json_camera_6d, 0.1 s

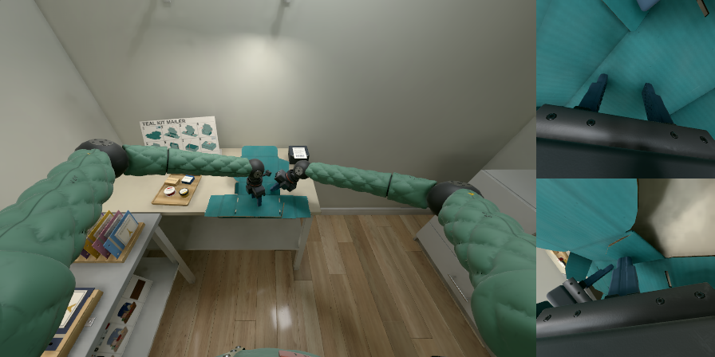R 25 55 976, -65 46 61, 73 60 33, 0. L -60 110 954, 0 74 68, 50 59 -64, 54. Base. Head 0 42. Camera 1542, 0 -74 -68
{"right": {"position": [0.025, 0.055, 0.976], "rotation": [0.211, -0.658, 0.723, 0.728, 0.599, 0.332], "gripper": 0.000}, "left": {"position": [-0.060, 0.110, 0.954], "rotation": [0.868, -0.333, 0.368, 0.496, 0.589, -0.638], "gripper": 0.054}, "base": [0.000, 0.000, 0.000], "head": [-0.001, 0.734]}

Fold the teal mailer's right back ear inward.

{"right": {"position": [0.023, 0.069, 0.961], "rotation": [0.212, -0.658, 0.722, 0.728, 0.599, 0.333], "gripper": 0.000}, "left": {"position": [-0.063, 0.106, 0.950], "rotation": [0.864, -0.336, 0.375, 0.503, 0.585, -0.636], "gripper": 0.040}, "base": [0.000, 0.000, 0.001], "head": [0.002, 0.734]}
